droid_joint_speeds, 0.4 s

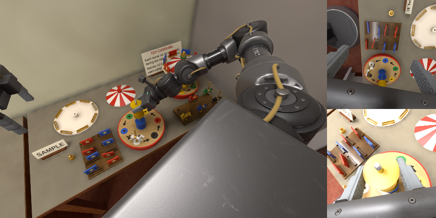R joints 75 67 -108 125 -14 -24 -98, 496 -264 220, 56 48 -67, 65 -76 0, 54. L joints 123 2 -119 84 -66 36 -123, 551 55 422, 0 0 -100, 91 -41 0, 110. Torso joints 870. Base. Camera 103 -53 758, 43 -43 -80, -71 -71 0

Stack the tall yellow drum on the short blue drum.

[-0.27, -0.12, -0.06, -0.22, 0.33, 0.04, -0.25, 0.59, 0.00, 0.00, 0.00, 0.01, 0.00, -0.01, 0.00, 0.00, 0.003, 0.000, 0.000, 0.000]
